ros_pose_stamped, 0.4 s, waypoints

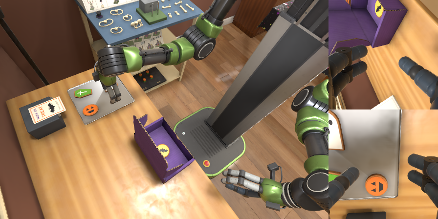R 574 -298 872, 6 2 -100, -6 100 2, 62, tips 0 -40 145, 12 39 147, -12 39 147. L 416 222 927, 48 -68 -56, -24 51 -83, 40, tips 0 29 146, 12 -28 147, -12 -28 147. Base. Camera 680 145 1486, -36 -37 -86, -82 56 11
right_pose: {position: {x: 0.5735, y: -0.2983, z: 0.8721}, orientation: {x: -0.029, y: 0.999, z: 0.010, w: 0.029}}
right_gripper: {position: 0.0620}
right_thumb: {thumb_x: 0.0000, thumb_y: -0.0400, thumb_z: 0.1452}
right_index: {index_x: 0.0115, index_y: 0.0390, index_z: 0.1465}
right_middle: {middle_x: -0.0115, middle_y: 0.0392, middle_z: 0.1465}
left_pose: {position: {x: 0.4163, y: 0.2215, z: 0.9266}, orientation: {x: -0.224, y: 0.853, z: -0.442, w: 0.163}}
left_gripper: {position: 0.0400}
left_thumb: {thumb_x: 0.0000, thumb_y: 0.0289, thumb_z: 0.1457}
left_index: {index_x: 0.0115, index_y: -0.0283, index_z: 0.1471}
left_middle: {middle_x: -0.0115, middle_y: -0.0281, middle_z: 0.1467}
base: {forward: 0.0000, left: 0.0000, turn_left: 0.000}

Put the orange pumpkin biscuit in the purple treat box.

right_pose: {position: {x: 0.6658, y: -0.3154, z: 0.8542}, orientation: {x: 0.104, y: 0.995, z: 0.001, w: 0.001}}
right_gripper: {position: 0.0624}
right_thumb: {thumb_x: 0.0000, thumb_y: -0.0406, thumb_z: 0.1452}
right_index: {index_x: 0.0115, index_y: 0.0388, index_z: 0.1465}
right_middle: {middle_x: -0.0115, middle_y: 0.0396, middle_z: 0.1465}
left_pose: {position: {x: 0.4153, y: 0.2215, z: 0.9269}, orientation: {x: -0.224, y: 0.853, z: -0.442, w: 0.163}}
left_gripper: {position: 0.0403}
left_thumb: {thumb_x: 0.0000, thumb_y: 0.0283, thumb_z: 0.1460}
left_index: {index_x: 0.0115, index_y: -0.0284, index_z: 0.1470}
left_middle: {middle_x: -0.0115, middle_y: -0.0282, middle_z: 0.1466}
